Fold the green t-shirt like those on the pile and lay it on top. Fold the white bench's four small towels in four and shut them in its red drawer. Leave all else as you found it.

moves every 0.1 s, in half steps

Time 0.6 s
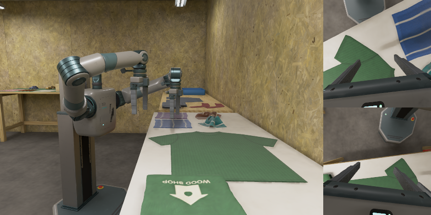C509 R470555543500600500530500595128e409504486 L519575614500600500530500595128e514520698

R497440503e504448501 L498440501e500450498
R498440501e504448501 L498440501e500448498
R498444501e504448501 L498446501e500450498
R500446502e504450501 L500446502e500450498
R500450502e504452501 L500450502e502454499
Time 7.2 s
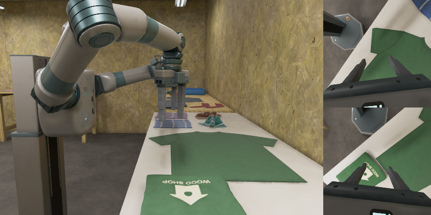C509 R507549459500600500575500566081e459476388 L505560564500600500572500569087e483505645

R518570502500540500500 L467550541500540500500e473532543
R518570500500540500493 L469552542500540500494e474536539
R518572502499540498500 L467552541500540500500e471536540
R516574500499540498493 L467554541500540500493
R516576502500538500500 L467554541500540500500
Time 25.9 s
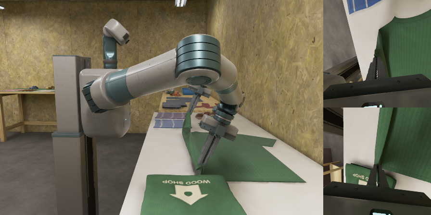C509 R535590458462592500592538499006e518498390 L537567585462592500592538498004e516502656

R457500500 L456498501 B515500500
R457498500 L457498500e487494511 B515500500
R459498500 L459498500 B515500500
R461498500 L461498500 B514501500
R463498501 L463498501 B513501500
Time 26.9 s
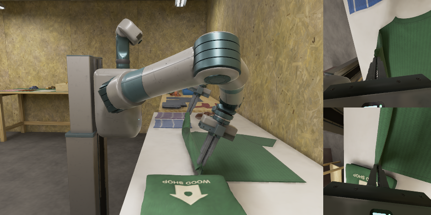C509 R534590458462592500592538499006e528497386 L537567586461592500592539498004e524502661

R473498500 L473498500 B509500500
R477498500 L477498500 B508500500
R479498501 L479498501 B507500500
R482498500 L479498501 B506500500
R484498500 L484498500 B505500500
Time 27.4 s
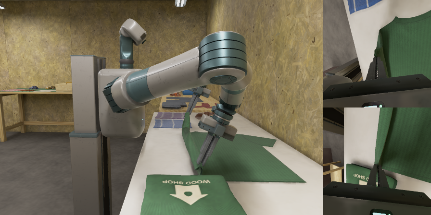C509 R534590458462592500592538499006e531497384 L536567586461592500592539498004e527502663

R486500499 L486498499 B504500500
R488500499 L488498499 B504500500
R492500500
R494498500
L496498501
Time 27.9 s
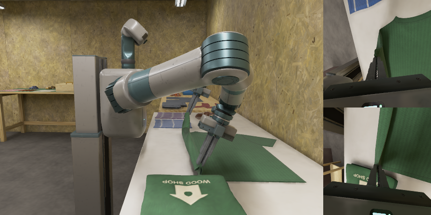C509 R534590458462592500592538499006e532497384 L536567585461592500592539498004e528502663

hold
hold
hold
hold
hold
hold
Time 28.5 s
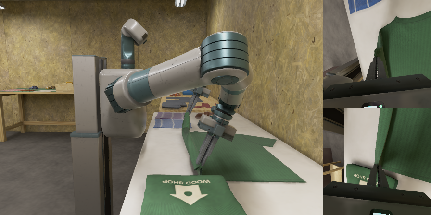C509 R533590458462592500592538499006e532497384 L536567586461592500592539498004e528502663

R515498500501500504500 L529500499501500504500
R529498501500500510500 L558502498500500510500
R535500500501500513500 L579506497500500515500
R533502500500500515500 L583512498500500515500
R525502500500500515500 L577516497501500513500e550512455
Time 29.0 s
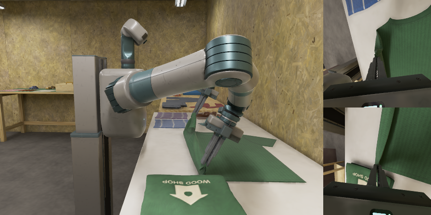C509 R539590458455590501590545499006e535499386 L547568585454589500589546498004e534504658

R521502499500500515500 L573520498501500513500e548514456
R521504499501500513500 L569526497501500513500e549514452
R521506499501500513500 L568532499501500513500
R521510499500500515500 L565538498501500513500
R519510499500500515500 L563542497500500515500
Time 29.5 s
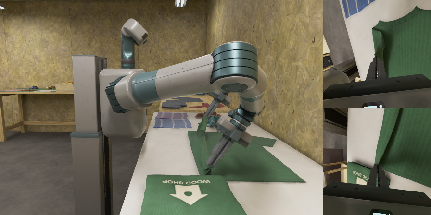C509 R543592458446584501584554499006e540502390 L563574585446584500584554499004e544508649

R516512500500500515500 L556548498500500515500
R515512500500500515500 L552552499501500513500
R513516499500500515500 L546556499501502513500
R513516499499500514500 L544558499501502513500
R510518500501500513500 L537562499500500515500e538548446
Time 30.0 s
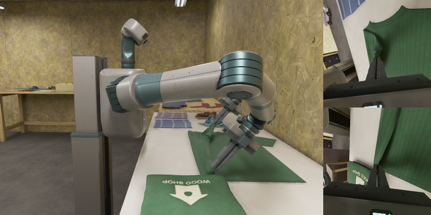C509 R547595458437578501578563499006e545507394 L574585585437577500577563498003e553517640

R508518500501500513495 L533564500501500513500e536546445
R506520500500500515500 L527566500501500513500e532550448
R504518499499500514500 L521564499501500513500e530544448
R502512499 L511546499e522528460
R500506500501500504500 L504524499
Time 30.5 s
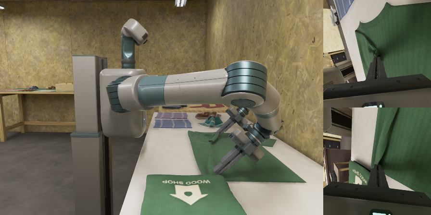C509 R549599458430571501571570499004e549512398 L580598585429570500570571499003e559525630

hold
hold
hold
hold
hold
hold
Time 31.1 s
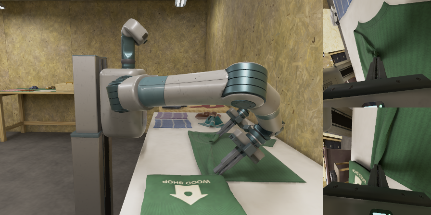C509 R549599458429571501571571499004e549512398 L580599585429571500571571499003e560526629

R496494501500500500510 L496494499500500500511
R496492501500500500520 L494490500500500500521
R494488500 L492488500
R494488500 L494488500
R511490499e511496515 L511490499
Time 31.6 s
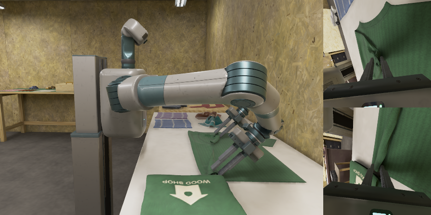C509 R548598458429571501571571499024e548512397 L580598585429571500571571499024e559525630

R532492498e518500525 L533492500
R550492498e523500533 L548492498e528500447
R556492500 L556492500e529492433
R556488500 L556486498e530496429
R552486499 L554484499e525500432
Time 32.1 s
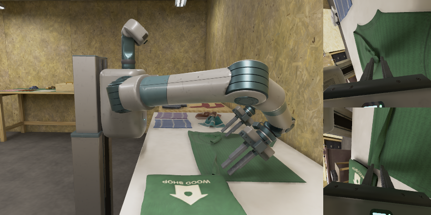C509 R559596458429571501571571499024e551511402 L591596585429570500570571499024e564524621

R537488499 L535486499e521508448
hold
L504498501
hold
hold
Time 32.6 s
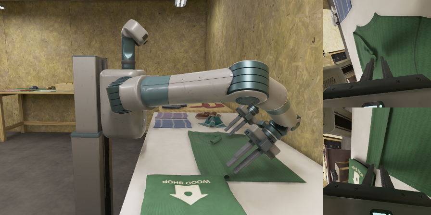C509 R563595458429571501571571499024e553511405 L594595585429570500570571499024e566524616

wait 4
R498500501
L496498501
hold
hold
R498498500
hold
R502496499 L492496500501500496500
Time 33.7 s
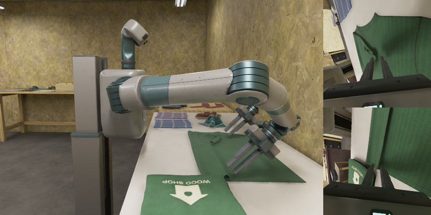C509 R563595458429571501571571499024e553511405 L594595585429570500570571499024e565524616

R510492500499500496500 L480492497500500490500
R518488500499500489503 L466486496499500479497
R527486500498500483500 L454482495499500471500
R533486498499500481504 L448482495498500467500
R535486499500500482500 L446484495497500464500
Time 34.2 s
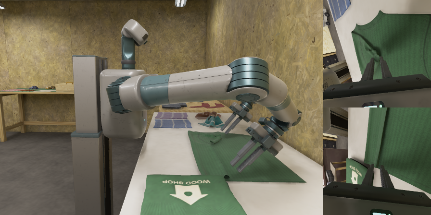C509 R567593458435576501576565499024e552509405 L588593584440580501580560499021e559516629

R540486498500500482506 L448490493497500462497e449454580
R539488500499500481500 L452494494497500462500
R539488500499500481500 L452496494497500462500
R537490499499500481500 L452502494497500462500
R540490498500500482500 L454508495497500464496
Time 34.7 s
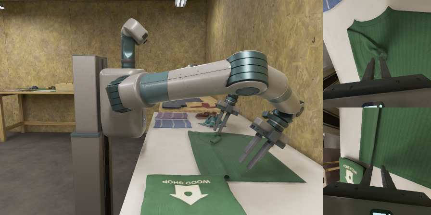C509 R576591458446584501584554499030e552505405 L578592583465594501594535498018e547507645

R540490498500500482500 L454514495499500465500
R540494498500500482504 L462522497499500465500
R540496498499500481500 L468530496499500463500e469500533
R540496498499500481503 L479536495498500467500e477508527
R542496498499500481500 L487540495497500472500e485514517
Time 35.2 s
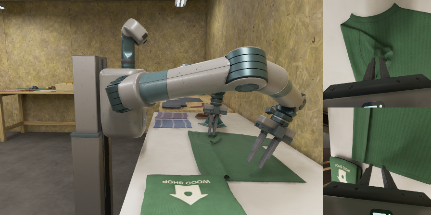C509 R585590457457590501590543499035e551503405 L570598582492600501600508498014e539506655

R542496498500500484500 L504534493496500483500
R542496498500500484500e505490512 L527520492498500491500
R542498498500500484500 L546508491
R542500498498500483503 L556500489
R542502496498500483500 L558498490
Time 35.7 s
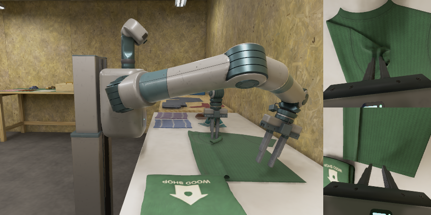C509 R594590457468595500595532499038e551500406 L576602580499600499600501498014e541508653

R542502496500500484500 L560498490
R544504497500500484500 L560498490
R544506499500500484500 L558498490
R544508499500500484500 L558498490
R544508499500500484500 L558498490e527502466
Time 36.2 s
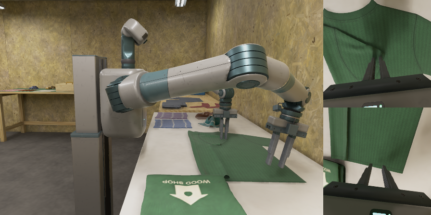C509 R603591457478598500598522499038e552501407 L588602579499600499600501498014e546510648

R544510497500500484503 L560498490e528500464
R544510497500500484500 L559498488
R536508497499500487500 L549498492
R523504500
L511498499
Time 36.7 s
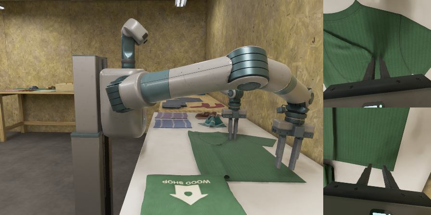C509 R612593456489599500599511498041e553502408 L600602577499600499600501498014e551510642

hold
hold
hold
hold
hold
R513504499500500494500 L515486500500500500505
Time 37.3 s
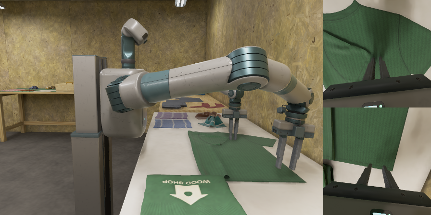C509 R613593457490599500599510498041e553502408 L601602577499600499600501498014e551510642

R529510499500500490500 L535472500500500500513
R542514498499500487500 L558460500
R544516497499500487500 L572460501500500498506
R538514497499500487500 L582468502e528498453
R527510499500500490500 L586480501500500498505e533502444
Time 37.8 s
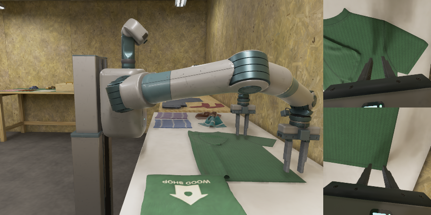C509 R621597456498600500600502498041e555504410 L615596577499600499600501498038e554509636

R517504498 L590490502
L590496502500500500503
L592500502
L594502503500500498503
L597504501
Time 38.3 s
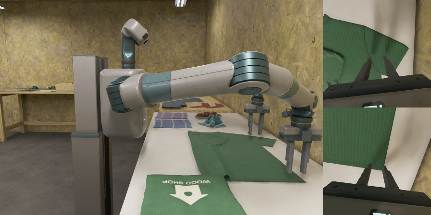C509 R623597456500600500600500498041e555505410 L635595578498600499600501498044e562512623

L595504501e540536397
L580506501
L562506501
L535504500
hold
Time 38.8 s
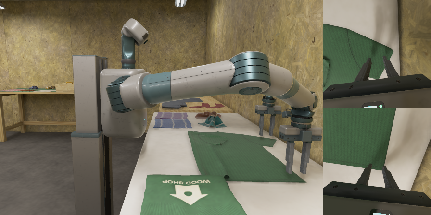C509 R623597456500600500600500498041e555505410 L649597578499600499600501498044e568519606

hold
hold
L498498501
hold
R498502501 L498500501
R498506501 L498506501
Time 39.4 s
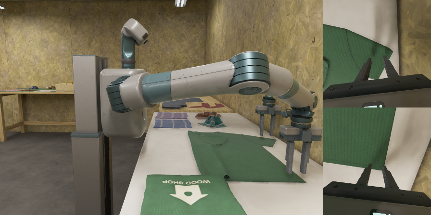C509 R623598456500600500600500498041e555505410 L649597579500600499600500498044e568519605

R498512501 L498514501
R498518500e508510510 L497520503
R498524500 L499524504
R498526500 L499526504
R498524501 L499524504
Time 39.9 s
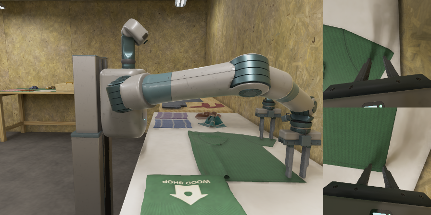C509 R623602456500600500600500498041e556506411 L650602579499600499600500498044e569522605

R498518500 L497520503
R500510502 L498512501
hold
hold
hold
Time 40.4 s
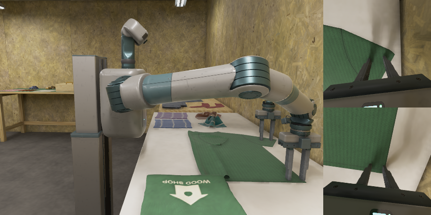C509 R623604456500600500600500498041e556508411 L650604579500600499600500498044e569524605

R494500500500500500490 L491500502500500500490
R488500499500500500490 L487500501500500500490
R485500500500500500492 L483500502500500500490
R484500500500500500490 L481500501500500500490
R484500500500500500490 L481500503500500500490
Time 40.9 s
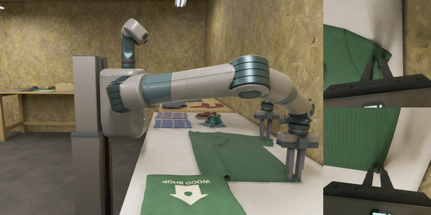C509 R621604456500600500600500498021e555507410 L648604579500600499600500498015e568523608

R484500500500500500490 L481500501500500500490
R484500500 L481500501500500500494
R484500500500500500495 L481500501500498500493
R485500500500500500495 L483500502e501494502
R488500499 L487500501500500502495e501496494
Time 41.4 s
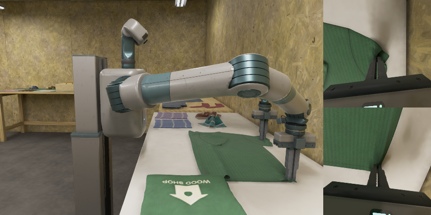C509 R618604456500600500600500499005e554507408 L645604580500600500600500498003e567521612

Le502502490
hold
R496502499500500500490
hold
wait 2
R496492501500500494500 L491476502500500494500
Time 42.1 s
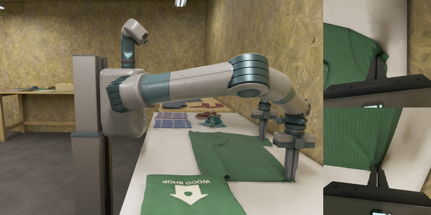C509 R618604456500600500600500499004e554507408 L644604580499600499600501498003e567520612

R494482500499500489500 L485450502501500488500
R489474501498500485500 L477428502500500484500
R487468501500500484500 L469422500498500483500
R485470500500500484500 L463424501498498485500e469446556
R485472500500500484500 L459428500498498485500
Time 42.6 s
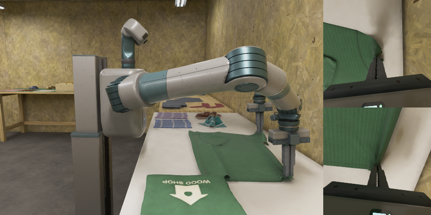C509 R616600456509600500600491499004e550502403 L640592580510599500599490498003e561510624

R484474500500500484500 L454432501500500485500
R481476501500500484500 L448436501500500484500
R479476501500500484500 L444440502500500484500
R477476500500500484500 L439444503498500483500
R477478500498500483500e478500472 L435450502498500485500e456466551
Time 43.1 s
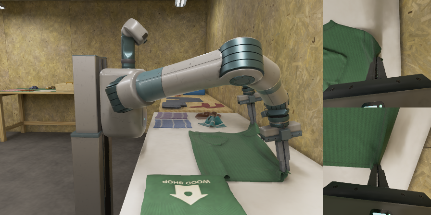C509 R613595456521598500598479499004e545498398 L629579580522598500598478498003e552500637

R475480500498500483500e477506469 L434456502498500485500
R475484502500500484500 L430462501500500485500
R473486500500500482500 L427468502500500485500
R473488501500500484500 L425474502500500484500
R473490501500500484500 L427480502500500485500
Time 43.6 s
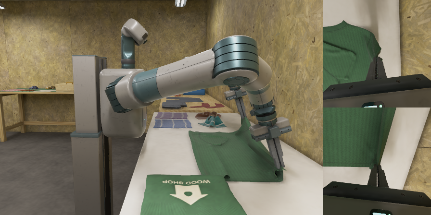C509 R608592456533594499594467499004e539498391 L615571580534594499594466498003e541495648

R481492501 L448486501499500489500
R489496501500500494500
hold
L498500500
R498498500
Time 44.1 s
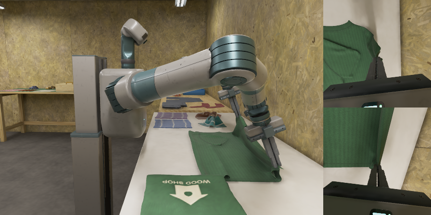C509 R605591457538593499593462499004e538498389 L609570580538593499593462499003e537494652

hold
hold
hold
R498496500 L498498500
hold
hold
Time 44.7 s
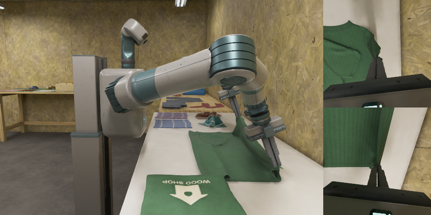C509 R605591457538593499593462499004e538498389 L609570580538593499593462499003e537494652

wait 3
R499498498 L499498498
R499498496 L499498496 B499502500
R500498492 L500498494 B499503500
R500498492 L500498492 B499504500
R503498488 L502498490 B498505500
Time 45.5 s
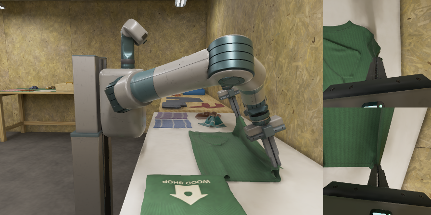C509 R605591457538593499593462499004e537498390 L608570580538593499593462499003e538494652

R503498486 L503498486 B497506500
R504498484 L504498484 B497507500
R503496480 L505498481e516492479 B497508500
R505498479 L508498477 B497509500
R506498475 L508498475 B497509501
